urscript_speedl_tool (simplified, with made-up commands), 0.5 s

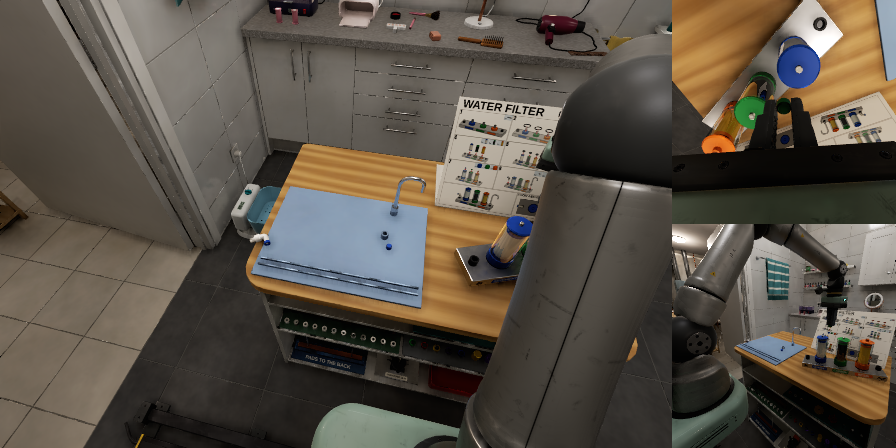R 432 478 465, 0 100 0, -84 0 54, 14. Base. Camera 712, 0 77 64, 100 0 0

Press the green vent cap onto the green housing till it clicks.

speedl(in_tool([-0.075, -0.095, 0.053, 0.00, 0.00, 0.00]), a=5)
rq_move(255)
set_base([0.000, 0.000, 0.000])
